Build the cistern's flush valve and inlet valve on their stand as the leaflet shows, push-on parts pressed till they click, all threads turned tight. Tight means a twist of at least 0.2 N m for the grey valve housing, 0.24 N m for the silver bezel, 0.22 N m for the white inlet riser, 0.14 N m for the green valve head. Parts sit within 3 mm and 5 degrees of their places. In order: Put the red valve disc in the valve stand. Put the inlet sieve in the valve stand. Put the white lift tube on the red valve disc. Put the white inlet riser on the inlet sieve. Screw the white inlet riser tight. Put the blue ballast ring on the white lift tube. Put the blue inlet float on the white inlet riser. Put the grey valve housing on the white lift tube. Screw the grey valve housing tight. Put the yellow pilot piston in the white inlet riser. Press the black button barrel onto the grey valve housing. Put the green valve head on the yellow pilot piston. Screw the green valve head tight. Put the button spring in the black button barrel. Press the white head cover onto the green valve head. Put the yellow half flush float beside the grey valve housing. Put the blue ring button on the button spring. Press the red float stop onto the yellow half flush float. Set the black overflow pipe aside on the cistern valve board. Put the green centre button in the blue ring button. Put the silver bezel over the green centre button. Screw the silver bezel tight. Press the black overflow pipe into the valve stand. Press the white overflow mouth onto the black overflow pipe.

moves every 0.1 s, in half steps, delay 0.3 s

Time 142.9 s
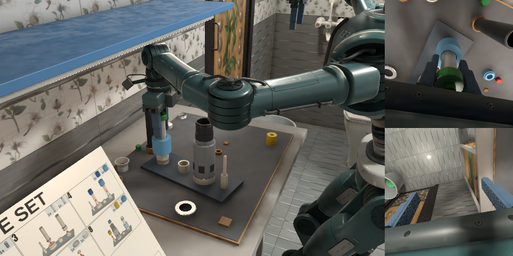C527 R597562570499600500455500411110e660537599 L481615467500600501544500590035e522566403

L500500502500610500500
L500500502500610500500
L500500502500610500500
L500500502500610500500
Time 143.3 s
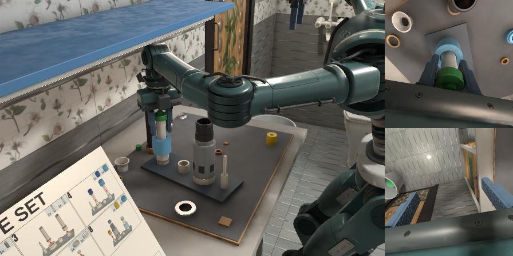C527 R597562570499600500455500411110e660537599 L481615466500600500595500531035e522565403

L500500502500610500500
L500500502500610500500
L500500502500608500500
L500500502500608500500
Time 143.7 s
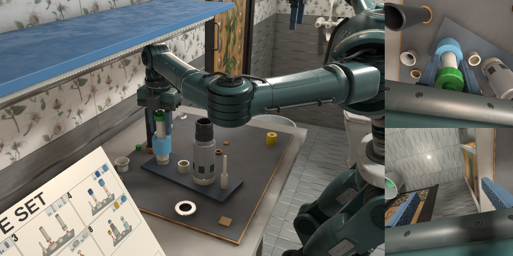C527 R597562570499600500455500411110e660537599 L481615466500600500589500454035e521565403

L500500502500610500500
L500500502500610500500
L500500502500610500500
L500500502500606500500e500494500
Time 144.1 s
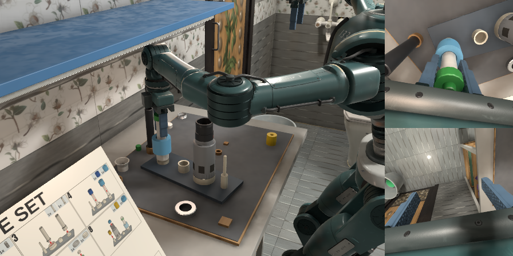C527 R597562570499600500455500411110e660537599 L481615466500600500529500404035e521565403

L500500502500588500500
L500500502500566500500
L500500502500536500500
hold
